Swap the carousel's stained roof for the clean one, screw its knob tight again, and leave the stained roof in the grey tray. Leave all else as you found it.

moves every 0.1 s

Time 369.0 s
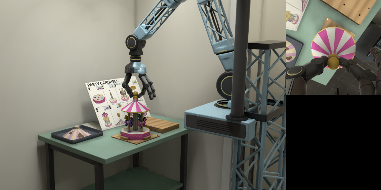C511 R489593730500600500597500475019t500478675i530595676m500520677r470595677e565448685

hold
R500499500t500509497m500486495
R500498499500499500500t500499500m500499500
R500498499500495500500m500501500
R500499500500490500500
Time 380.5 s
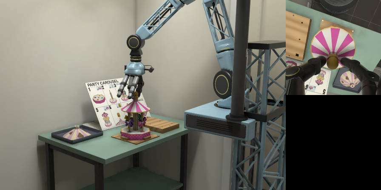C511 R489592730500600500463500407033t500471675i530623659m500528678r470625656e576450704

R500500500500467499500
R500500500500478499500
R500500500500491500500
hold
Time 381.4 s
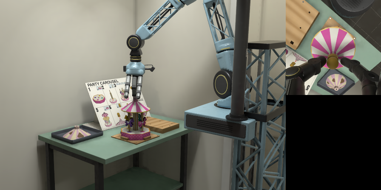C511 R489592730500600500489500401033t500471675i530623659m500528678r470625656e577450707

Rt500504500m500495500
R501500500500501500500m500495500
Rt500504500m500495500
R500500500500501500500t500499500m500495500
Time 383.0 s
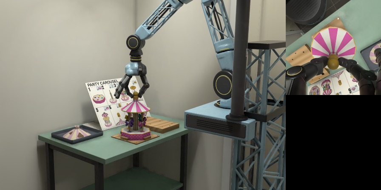C511 R489593730500600500402500478020t500477675i530603673m500520677r470602673e573449699

R500499500500544500500i500494503
R500499499500544501500
R501499499500543501500i500495502r500497501
R501499499500543500500
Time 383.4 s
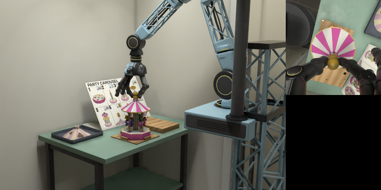C511 R490593730500600500413500549020t500477675i530596676m500520677r470595676e572449696

R500499500500544500500
R500499500500544500500
R500499499500543500500
R500499499500543500500
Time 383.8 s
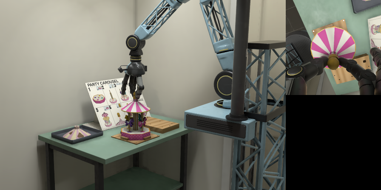C511 R489593730500600500461500592020t500477675i530595676m500520677r470594676e570448693

R500499499500544501500
R501499499500544501500
R501499500500544500500
R500500500500543500500
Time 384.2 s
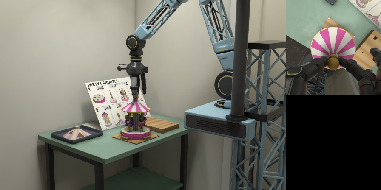C511 R490593730500600500518500598020t500477675i530595676m500520677r470594676e569448690

R499500500500543500500
R500499499500544501500
R500499499500544501500
R500499499500543500500
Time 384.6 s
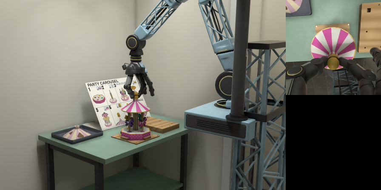C511 R490593730500600500579500561020t500477675i530595676m500520677r470594676e567448688

R500500500499543500500
R500500500500544501500
R500499499500544501500e499500497
R500499499500539500500
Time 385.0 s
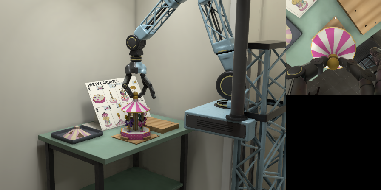C511 R490593730500600500600500501020t500477675i530595676m500520677r470594676e566448686

R500500500500531500500
R500500500500520500500
R500499499500509500500
hold
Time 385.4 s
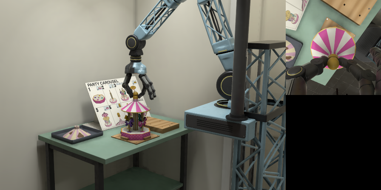C511 R489593730500600500597500476020t500477675i530595676m500520677r470594676e565448685

hold
hold
R500499500500499500500t500511496m500481493
R500499500500498500500t500503499m500495499
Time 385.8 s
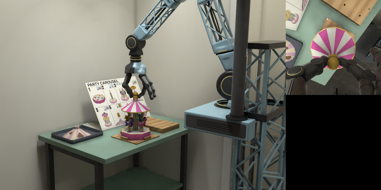C511 R489593730500600500597500477020t500477675i530595676m500520678r470594676e565448685

R500500499500495501500t500499500m500501500
R500500499500490501500
R500500500500479500500t500499500
R500500500500468499500m500501500
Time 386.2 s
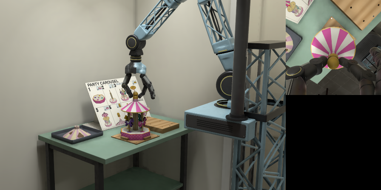C511 R489593730500600500600500493024t500475675i530595676m500522678r470594676e566448685

R500500500500461500500t500497500m500503500
R501500500500458500500t500496499m500503499
R501499500500457500500m500503499
R500499500500456500500t500499500i500510495r500510495
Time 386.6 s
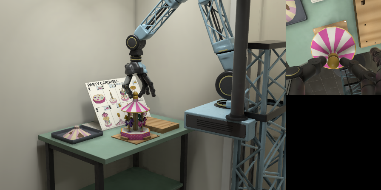C511 R489593730500600500581500559031t500471675i530595676m500526677r470595676e567448687

R500500500500456500500t500499501i500519489m500502501r500517491
R500500500500457500500i500520488r500517491
R500500500500457500500i500519487r500516489
R500500500500456500500i500513491r500514489
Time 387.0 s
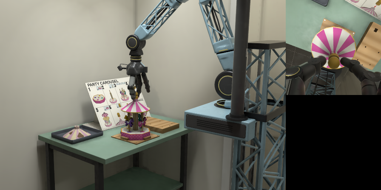C511 R489593730500600500528500596034t500470676i530618662m500527678r470614665e568448690

R500500500500456499500i500509493r500511491
R500500500500457499500
R500500500500457500500r500504497
R501500500500457500500
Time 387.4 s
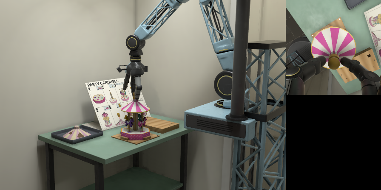C511 R489593730500600500464500593034t500470676i530624657m500527678r470624657e569448692

R501500500500457500500
R500500500500456500500
R500500501500456500500e505501509
R500500501500457500500
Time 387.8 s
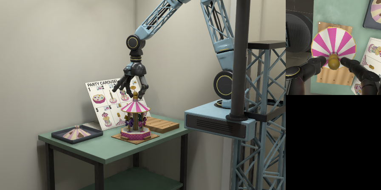C511 R489593730500600500414500552034t500470676i530624657m500527678r470625657e571448695

R500500500500457499500
R500500499500457499500
R500500500500457500500
R501500501500457500500
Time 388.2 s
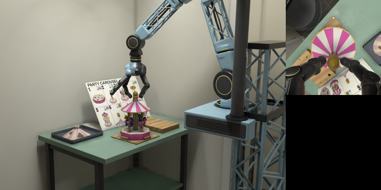C511 R489593730500600500401500489034t500470676i530624657m500527678r470625657e572449698

R501500500500457500500
R500500500500456499500
R500500500500456499500
R500500500500457500500
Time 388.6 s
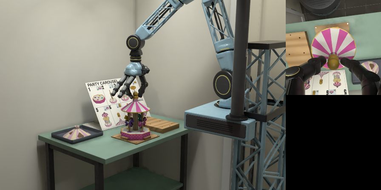C511 R489593730500600500428500431034t500470676i530624657m500527678r470625657e574449701

R500500500500456500500e506502512
R500500500500456500500
R500500501500461500500
R500500500500469500500
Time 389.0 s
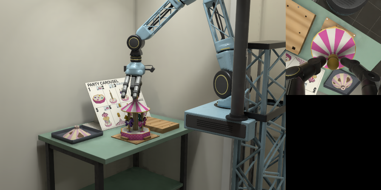C511 R490593730500600500481500402034t500470676i530624657m500527678r470625657e576450706

R500500500500481500500
R500500500500493500500
hold
hold
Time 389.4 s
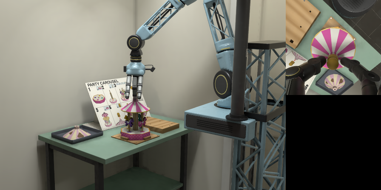C511 R490593730500600500492500400034t500470676i530624657m500527678r470625657e577450707

Rt500501500m500499500
R499499500500501500500t500504500m500495500
R499499500500502500500t500508500m500492500
Rt500507500m500495500
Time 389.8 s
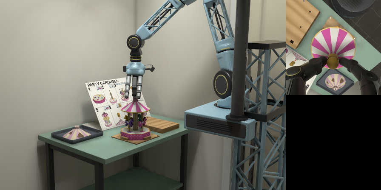C511 R489592730500600500491500400027t500473676i530624657m500524678r470625657e577450707

Rt500501500m500495500
R501500500500501500500t500504499m500493498
R500501499500503500500t500515494i500495504m500477490r500494505
R500502500500507500500t500525489i500493506m500464482r500493506
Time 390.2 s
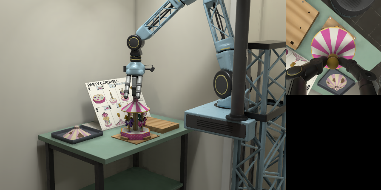C511 R489593730500600500487500401020t500476676i530622659m500519678r470622659e577450707

R500503500500518500500t500528487i500492506m500461479r500493506
R500503500500528500500t500527488i500492506r500492506
R500503500500537500500i500492506r500492506
R501503500500542500500i500492505r500492506
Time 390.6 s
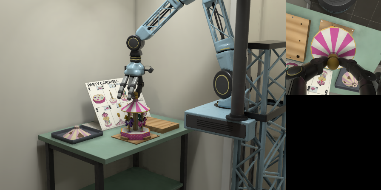C511 R489593730500600500445500416019t500477675i530613666m500519677r470613666e575450704

R501503499500544500500i500492505r500492505
R501503499500544500500i500492505r500492505
R501503499500545500500i500492505r500492505
R501503499500545500500i500492505r500492505
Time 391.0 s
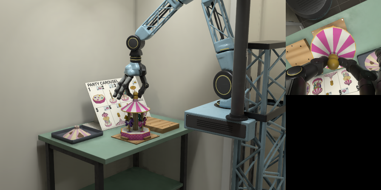C511 R489593730500600500405500468019t500477675i530603672m500519677r470604672e573449700

R501503499500544500500i500492504r500493503
R501503499500544500500
R501502499499544500500
R501502499499545500500i500497501r500497501
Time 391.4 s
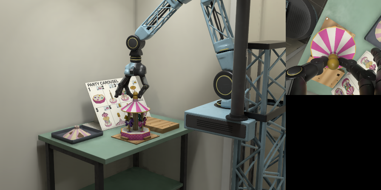C511 R489593730500600500405500532019t500477675i530596676m500520677r470597675e571449697

R501503499500545500500
R501502499500544500500
R501502499500544500500
R500502499500544500500
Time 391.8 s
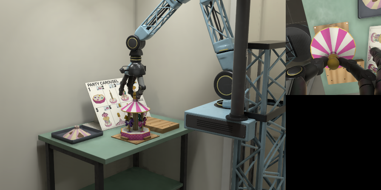C511 R489593730500600500445500583019t500478675i530594676m500520677r470595676e570449694

R500502499500544500500
R500502499500545500500
R500502498499545500500
R500502498499544500500
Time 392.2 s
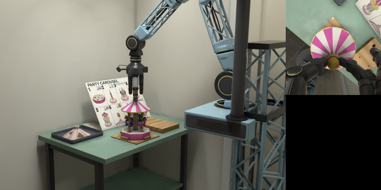C511 R489593730500600500508500600019t500478675i530594676m500520677r470595676e568449691

R500502499500544500500
R500502499500545500500
R500502499500545501500
R500502499500544501500
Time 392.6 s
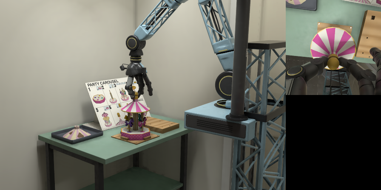C511 R489593730500600500567500574019t500478675i530594676m500520677r470595676e567448688

R500502499500544500500
R500502499499544500500
R500502499499544500500
R500502499500545500500
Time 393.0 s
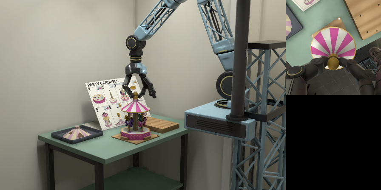C511 R489593730500600500598500518019t500477675i530594676m500520677r470595676e565449686

R500502499500540500500
R500502499500532500500e499500499
R500502499500521500500
hold
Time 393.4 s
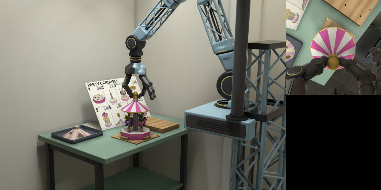C511 R489593730500600500598500478019t500477675i530594676m500520677r470595676e565449685

hold
Rt500524490m500463481
R500499499t500512496m500481493
R500497499500499500500t500499500m500499500
Rm500501500
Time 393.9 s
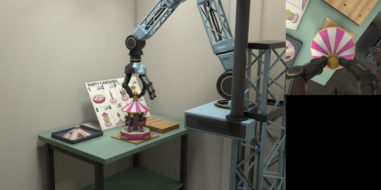C511 R489593730501600500597499478022t500476676i530594676m500521678r470595676e565449684

R500498499500498501500
R500499500500495501500t500500499m500500499
R500499500500490500500t500499499m500500499
R500500500500479500500t500497499m500503499
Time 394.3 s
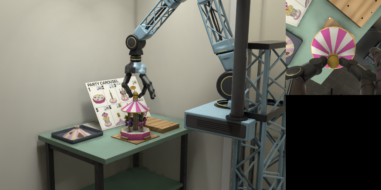C511 R489592730500600500599500485025t500474675i530594676m500522678r470595676e566448684

R500500500500468500500t500497500m500503500
R501500501500461500500t500498500m500503500
R500500500500458500500i500506497r500505498
R500500500500456500500i500514493m500502500r500514493
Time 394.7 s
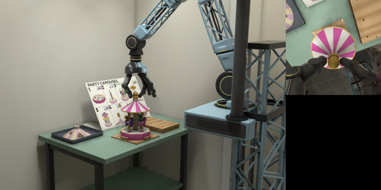C511 R489593730500600500589500546030t500472675i530597675m500526677r470597675e567448686

R500500500500456500500t500499501i500520489r500517491
R500500500500456500500i500519488m500501501r500516490
R500500500500456499500t500499501i500516489r500515489
R500500500500456500500i500511491r500512490
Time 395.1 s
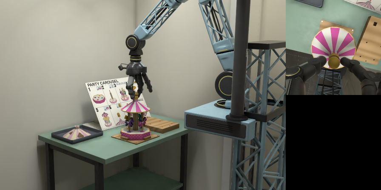C511 R489592730500600500541500591033t500471676i530619662m500527678r470617663e568448689

R500500500500457500500t500499500r500509493
R501500500500457500500r500505496
R500500500500456500500i500502498
R500500501500456500500
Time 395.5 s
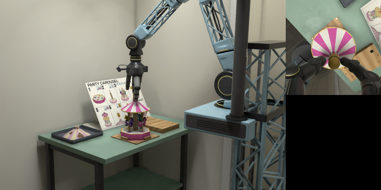C511 R489593730500600500485500599034t500470676i530624658m500527678r470624657e569448691

R500500501500456500500
R500500500500457500500
R500500499500457500500
R501500500500456499500
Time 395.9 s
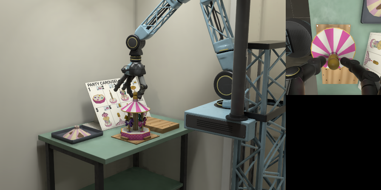C511 R489593730500600500422500563034t500470676i530624657m500527678r470624657e570448694

R501500501501456499500
R500500500500457500500
R500499500500457500500
R500500500500456500500e505501510
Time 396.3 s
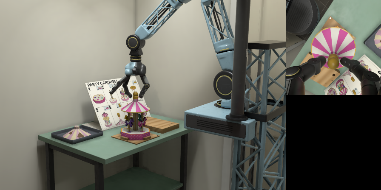C511 R489592730500600500400500502034t500470676i530624657m500527678r470624657e572449696

R500500500500456500500
R501500501500457499500
R500500500500457499500
R500500500500456500500
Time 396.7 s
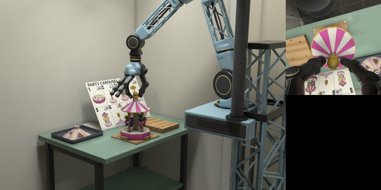C511 R489592730500600500420500441034t500470676i530624657m500527678r470624657e573449700

R500500500500456500500
R501500500500457500500
R500500500500462500500
R500500500500469500500
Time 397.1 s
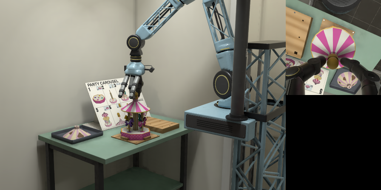C511 R489592730500600500462500407034t500470676i530624657m500527678r470624657e575450703

R500500500500481500500
hold
hold
R500500501m500499500
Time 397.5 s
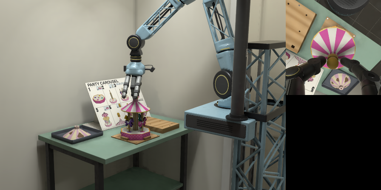C511 R489592730500600500478500402034t500470676i530624657m500527678r470624657e576450704

R500501501500501499500t500504500m500495500
R500501500500502499500t500507500m500494500
Rt500510500m500494500
Rt500505500m500494500
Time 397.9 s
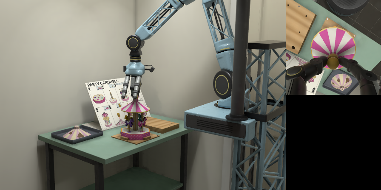C511 R489593730500600500477500403023t500475676i530624657m500522679r470624657e575450705

Rt500501500m500498500
R500502500500501500500t500509496i500497503m500483493r500497503
R500503500t500519492i500494505m500469485r500493506
R500504500t500526488i500493506m500461479r500493506
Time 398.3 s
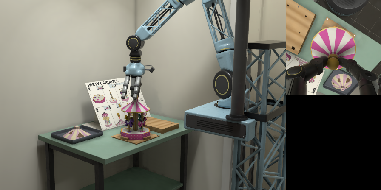C511 R489593730500600500476500403020t500477675i530621660m500520677r470620661e575450705

R500505500500501500500t500526488i500492506r500492506
R500505500500503500500i500492506m500461479r500492506
R500505500500506500500i500492506r500492506
R500505500500514500500i500492505r500492505
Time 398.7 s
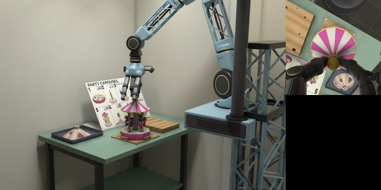C511 R489594730500600500469500405019t500478675i530612667m500520677r470611668e574450705

R500505499500524500500i500492505m500461480r500492505
R500505499500535500500i500492505r500493504
R500505499500542500500i500492505r500493504
R500505500500545500500i500492505r500494503
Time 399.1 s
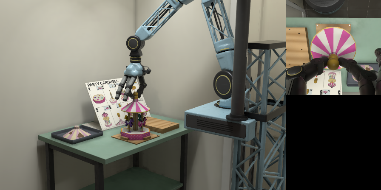C511 R489594730500600500425500434019t500477675i530602673m500520677r470602673e573450702

R500504500500546500500i500493504r500495503
R500504499500546500500r500496502
R500505499500545500500
R500504499500544500500
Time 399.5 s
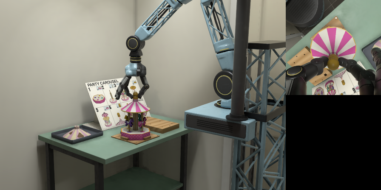C511 R489594730500600500401500487019t500478675i530597676m500520677r470598675e571449698

R500504499500544500500r500498501
R500505499500544500500
R500504499500544500500
R500504499500544500500
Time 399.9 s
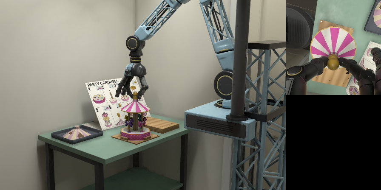C511 R489594730500600500417500556019t500478675i530597676m500520677r470596676e570449695

R500504499500544500500
R500504499500544500500
R500504499500544500500
R500504499500544501500
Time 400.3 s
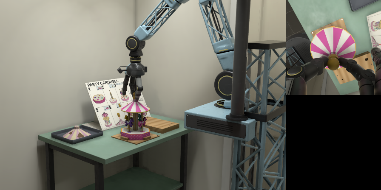C511 R489594730500600500469500595019t500478675i530597676m500520677r470596676e568449692

R500504499500538501500
R500504499500531500500
R500504499499527500500
R500504499499526500500
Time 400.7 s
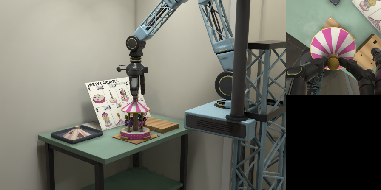C511 R489594730500600500514500599019t500478674i530597676m500520677r470596676e567449690

R500504499500526500500
R500504499500526500500
R500504499500526500500
R500504499500526500500
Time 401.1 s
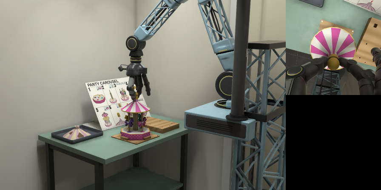C511 R489594730500600501546500589019t500478674i530597676m500520677r470596676e566449688

R499504499499526500500
R500500500500497500500
hold
hold
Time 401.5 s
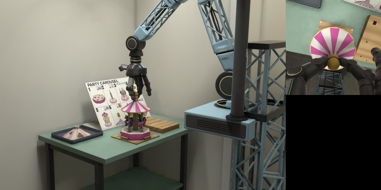C511 R489594730500600501551499586019t500478675i530597676m500520677r470596676e566449687

hold
hold
R500500500499499500500t500520492m500467484
Rt500508498m500487496
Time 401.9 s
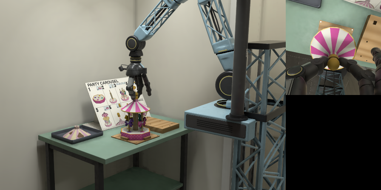C511 R489594730500600500551500586019t500478675i530597676m500520677r470596676e566449688

Rt500499500m500500501
R500500500m500501500
R500500500t500500499
R500499500t500500499m500500499
R500498500t500498499m500502499
